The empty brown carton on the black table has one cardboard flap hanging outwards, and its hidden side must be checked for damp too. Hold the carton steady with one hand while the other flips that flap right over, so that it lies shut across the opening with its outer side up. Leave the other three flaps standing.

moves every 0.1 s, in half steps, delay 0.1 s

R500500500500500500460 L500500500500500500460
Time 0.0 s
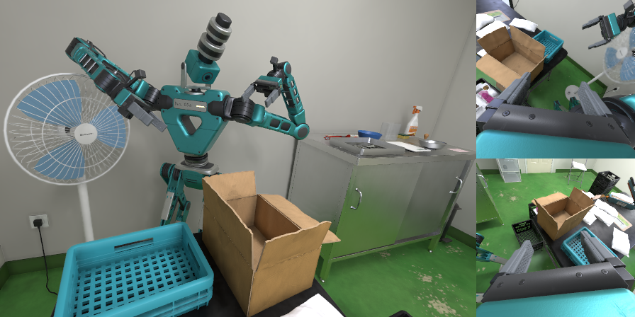C518 R440534424580552471490464407094e346483490 L515512468449558437420494559094e575544522

R504500501500498500460 L506502494500500500460
R513500500501496502460 L518506485500500500460
R527502498499494503460 L537514473498500501460
R540502495497492505460 L557524456498500501460
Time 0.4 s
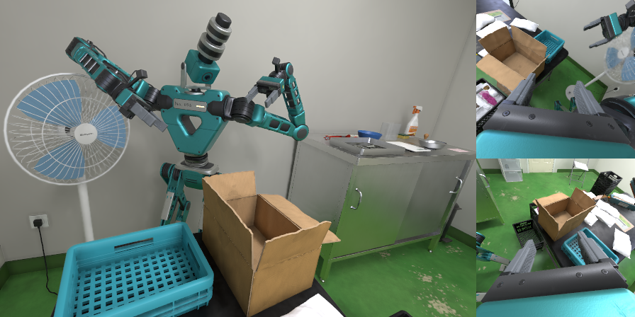C518 R442534424580553473492464407078e347483489 L517513466449558437420494559072e575545522

R549504494498490507462 L570532445497502499460
R553504493498488507500 L575536441496502499460
R553504493497488505500 L577538439496500499460
R553506495497488505500 L575540439497500499460
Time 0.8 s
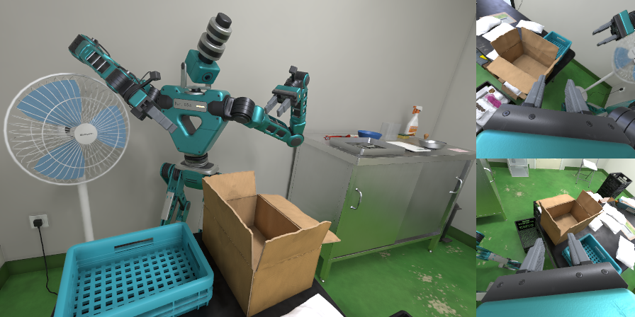C518 R452535423580556479502462407042e355481482 L532520454447556436421495561036e572553523

R553508495498486507500 L573544440497500499500e495516491
R553508495498486507500 L572548438e496518489
R553510493500488506500 L568552439496500499500e497514491
R551512494499488504500 L565556441e499510490
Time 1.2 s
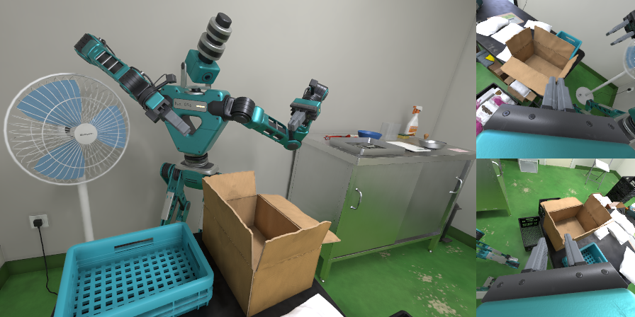C518 R464537422579560486513462409036e365481475 L548530440447555436421496562000e570557522

R551514496497488505500 L561560442e500510487
R549516496498488507500 L556564441496500499500e499510485
R549520496498488507500 L551572445e499512485
R549524494497488505500 L546578447497500499500e499512484
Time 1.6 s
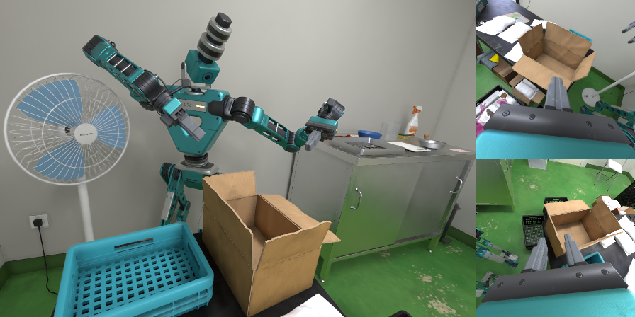C518 R475540421577564493523462411036e376482468 L561544428446553435422497562000e570560519

R545528496497488505500 L536582450497500499500e497514484
R543530496498488507500 L527586453496500499500e493518485
R540534499498488507500 L518592460e489522487
R535540499497488505500 L510596465497500499500e485526488
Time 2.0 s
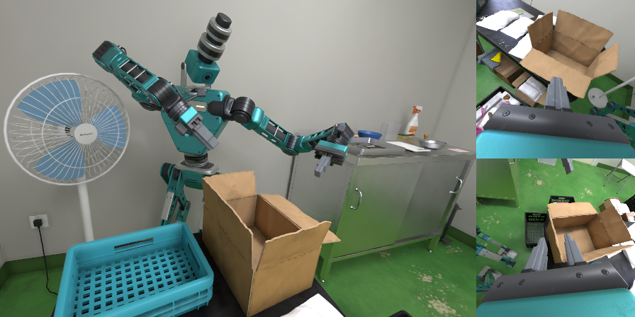C518 R486546420574567499534462414036e387486463 L568563417445551434422499563000e569563515

R527542499497488505500 L499590471497500499500
R521540499497490505500 L491580480498500501500e492510503
R513532502499492504500 L490562489498500501500e501496508
R507522502499494503500 L494540494e503492509
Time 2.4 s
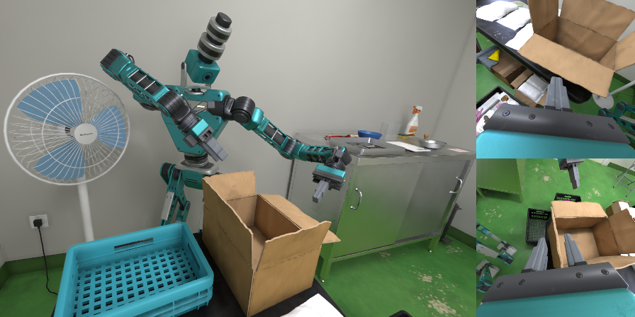C518 R491555420571570504542462418036e395492459 L567582412445550433423499564000e567567514

R502510499 L494520496e504496505
Le501498502
L500500500
hold
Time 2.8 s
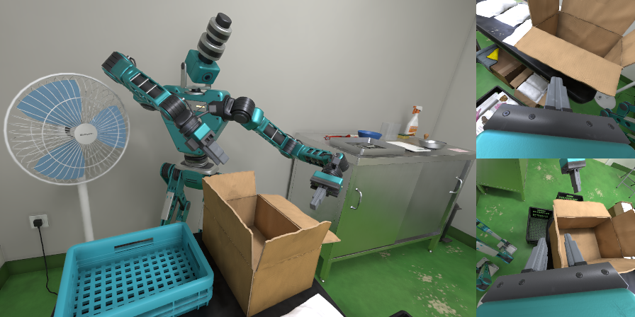C518 R492557420571571505544462419036e397494458 L566586411445550433423500563000e567566515

hold
R504506499501500502500 L500504500
R510514499 L497512499e503496503
R521530499 L489526493e506492504
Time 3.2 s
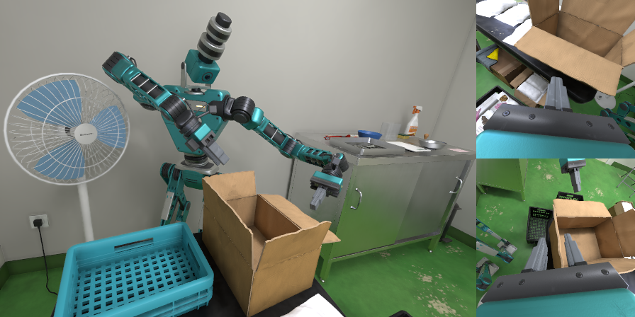C518 R492558420570571505544462419036e397494458 L566587411445550433423500563000e567566515

R534544499502500499500 L480538490e507490502
R540550499 L470544487e508488499
R535546499500500500473 L462542481e504496494
R527534499 L460532480e499504490
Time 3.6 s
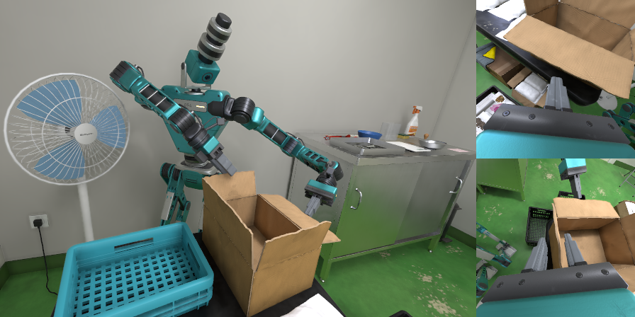C518 R500568420570571506545463418036e404501456 L561595408445550433423500563000e569564515

R516520499 L461522479
R508510499e505514496 L469514483
Re499508498 L480508490
L490504495
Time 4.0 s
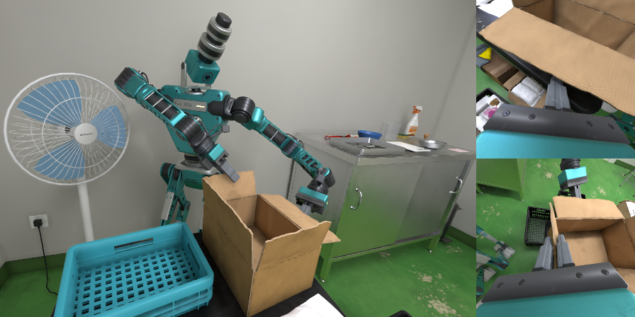C518 R503572420570571506545463419009e408505455 L554600404445550433423500563000e568565513

R500500500 L497500497
hold
L500500500
hold
L503492501
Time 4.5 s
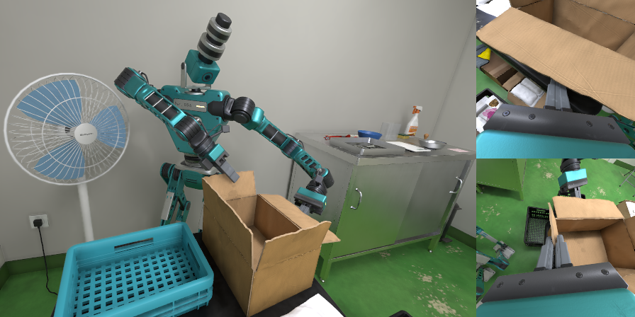C518 R503572420570571506544463419008e407506455 L553600404445550433423500563000e568565512

L506476504
L506454504503500497500
L506434504505500496500
L500420500506500494500e522460497
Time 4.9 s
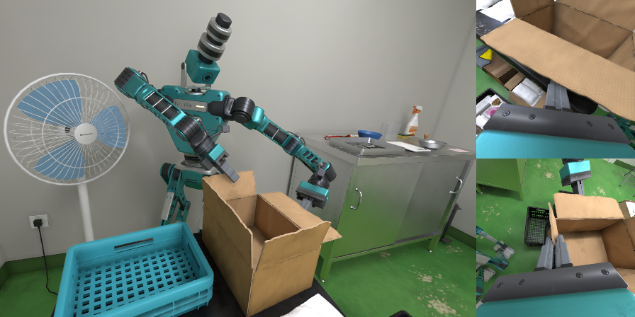C518 R503572419570571506544463419008e407506455 L554593404446552434423500563000e570562513

L489418493506500494500e522462489
L477422487508500493500e524456477
L464432480510500492500e523458467
L449444473508500493500
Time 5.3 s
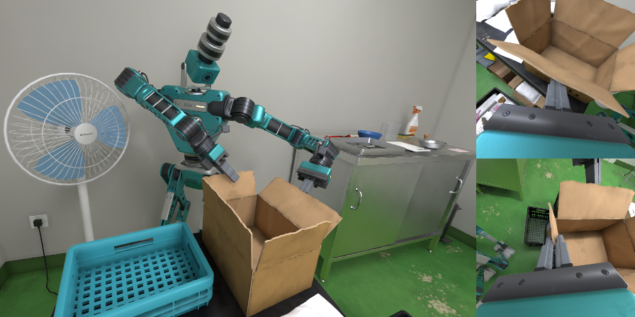C518 R503572420570571506544463419008e407506455 L551575402449559437423500563000e575553511

L436460465507500496500
L430480462505500496500
L428500461503500497500
L430518462503500497500
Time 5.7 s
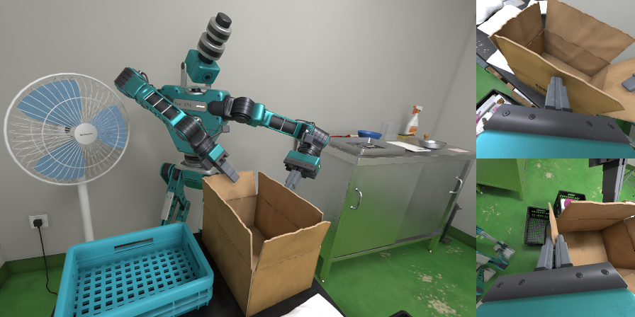C518 R503572420570571506544463419008e407506455 L537568395452564440423500563000e580544500

L438534466505500496500
L452540476e502456449
L467540484504500499500e499464458
L482532491e500476475
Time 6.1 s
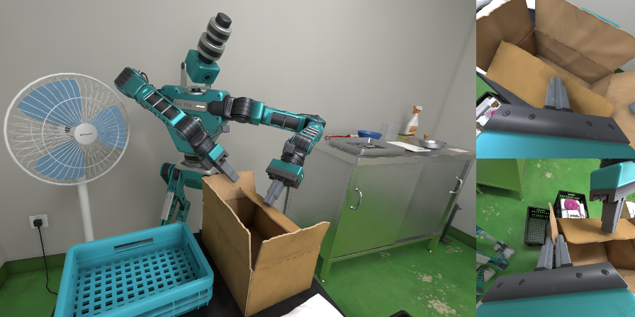C518 R503572420570571506544463419008e407505455 L524576388453567442423500563000e581534488

L492520494e499486485
L495514497
L497508497
L497510499501500497500
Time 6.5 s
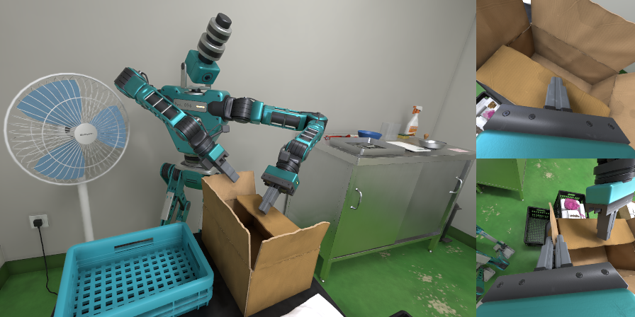C518 R503571420570571506544463419008e407506455 L522580387453567443423500563000e581530483

L497510499
L497508499
hold
hold
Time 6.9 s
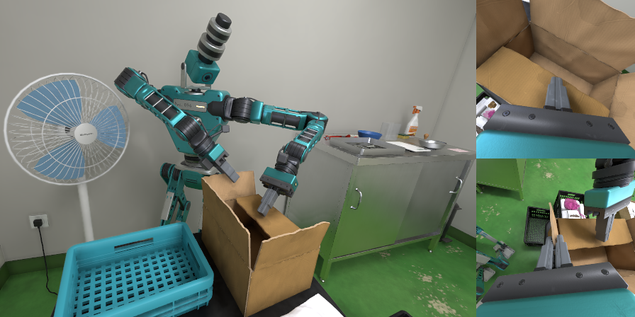C518 R503571420570571506544463419008e407506455 L521581387454568443423500563000e581530482

R500500500500500500540 L505496503
R500500500500500500540 L508484504502500499540
R500500500500500500540 L513462506500500500540
R500498500500500500540 L518446511500500500540
R494490500500500500540 L526440515500500500540
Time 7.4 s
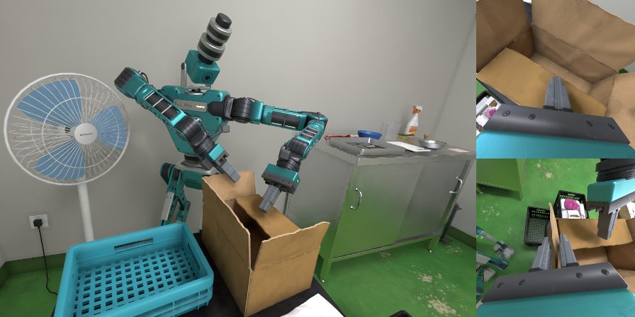C518 R503572420570571506544463419024e407506455 L523577387454568443423500563004e581531484

R487476498500500500540 L530442515500500500540
R476454497500500500540 L533444516500500500540
R467436496500500500540 L536444520500500500540
R463426497500500500534 L539446521500500500540
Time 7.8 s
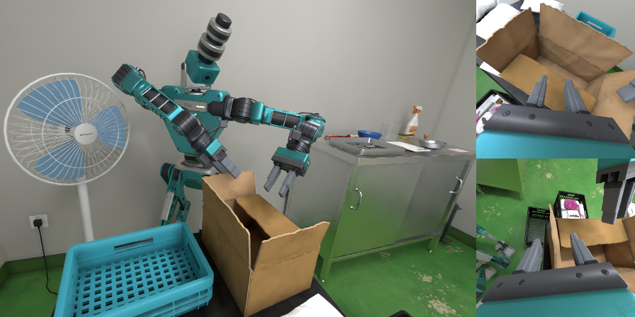C518 R500566419570571506544463419060e404502456 L529564391454568443423500563040e581533491

R463424497 L539450521500500500540
R465430497 L536456520500500500536
R472442499 L531464517
R480458498 L523474511
